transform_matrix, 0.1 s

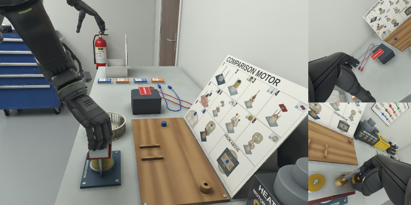R 437 -107 967, 0 -1 -100, 77 -64 0, 16, tips 8 25 104, 16 55 105, 3 53 105, -11 48 102, -23 50 92. L 383 421 1169, 0 0 -100, -100 0 0, 81, tips 13 10 103, 18 -89 104, 3 -90 105, -11 -90 102, -24 -88 86. Base. Camera 487 -562 1266, 16 90 -40, 99 -16 4
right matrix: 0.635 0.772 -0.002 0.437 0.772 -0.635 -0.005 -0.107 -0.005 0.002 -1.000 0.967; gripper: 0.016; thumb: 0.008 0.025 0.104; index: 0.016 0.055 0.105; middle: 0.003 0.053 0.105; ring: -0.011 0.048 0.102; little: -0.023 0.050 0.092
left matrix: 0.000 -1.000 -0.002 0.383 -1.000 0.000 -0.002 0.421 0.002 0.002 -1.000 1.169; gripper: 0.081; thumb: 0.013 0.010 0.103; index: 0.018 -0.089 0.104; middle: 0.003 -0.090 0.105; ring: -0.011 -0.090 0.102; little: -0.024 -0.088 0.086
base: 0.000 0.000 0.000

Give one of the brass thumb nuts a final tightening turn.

right matrix: 0.637 0.771 -0.003 0.438 0.771 -0.637 -0.006 -0.108 -0.007 0.001 -1.000 0.968; gripper: 0.001; thumb: 0.023 0.064 0.081; index: 0.016 0.031 0.094; middle: 0.004 0.041 0.099
left matrix: 0.000 -1.000 -0.002 0.384 -1.000 0.000 -0.002 0.421 0.002 0.002 -1.000 1.169
